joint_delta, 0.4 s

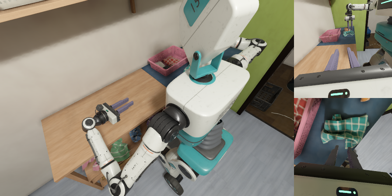R joints 118 95 -112 121 -90 96 94, 327 -442 89, 2 -1 -100, -93 -38 -2, 36. L joints -2 50 15 112 126 -82 -64, 371 208 172, 11 -96 -24, -99 -11 -1, 33. Torso joints 300. Base. Camera -118 419 773, 54 -38 -75, -66 -75 -9

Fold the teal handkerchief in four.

R541537428523476492669500 L499499500500499500498500 T501 B500500500
